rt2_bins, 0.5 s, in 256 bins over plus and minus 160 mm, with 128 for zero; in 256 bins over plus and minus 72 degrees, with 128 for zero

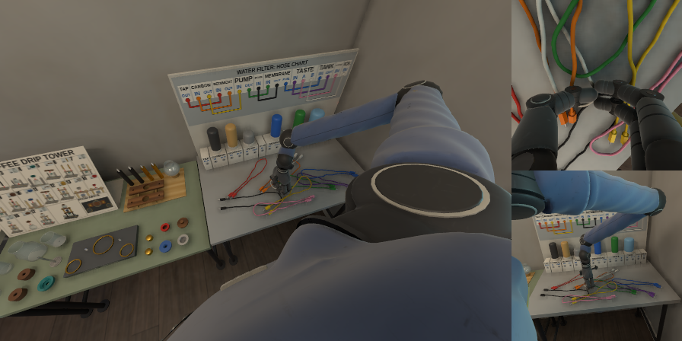R 498 -475 28, 1 0 -100, -100 -6 -1, 0, tips 0 -11 160, 15 6 160, -15 6 161. Base. Head -34 52. Camera 117 -53 905, 51 -35 -79, -57 -82 0

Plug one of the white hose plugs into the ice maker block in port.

0 137 194 179 128 129 146 254 128 128 128 128 128 128 128 128 128 128 128 128 128 128
